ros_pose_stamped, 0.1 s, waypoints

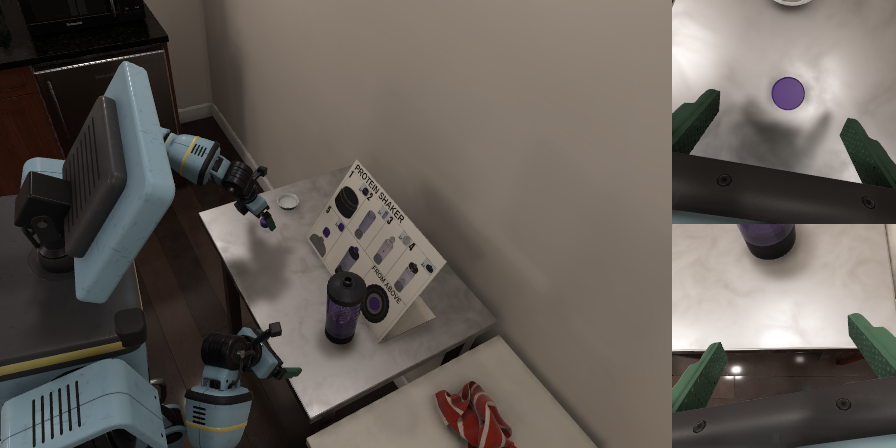R 358 -46 96, 64 20 -75, 31 -95 1, 110. L 450 450 49, 31 14 -94, 40 -92 0, 110. Base. Camera 160 -641 1191, 32 62 -72, 92 -37 8
right_pose: {position: {x: 0.3582, y: -0.0464, z: 0.0959}, orientation: {x: -0.922, y: -0.149, z: -0.353, w: 0.052}}
right_gripper: {position: 0.1096}
left_pose: {position: {x: 0.4497, y: 0.4498, z: 0.0491}, orientation: {x: -0.964, y: -0.201, z: -0.170, w: 0.035}}
left_gripper: {position: 0.1097}
base: {forward: 0.0000, left: 0.0000, turn_left: 0.000}

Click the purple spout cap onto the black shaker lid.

right_pose: {position: {x: 0.3581, y: -0.0464, z: 0.0958}, orientation: {x: -0.922, y: -0.147, z: -0.355, w: 0.053}}
left_pose: {position: {x: 0.4562, y: 0.4526, z: 0.0391}, orientation: {x: -0.964, y: -0.199, z: -0.170, w: 0.036}}
left_gripper: {position: 0.0697}
base: {forward: -0.0004, left: 0.0001, turn_left: 0.000}
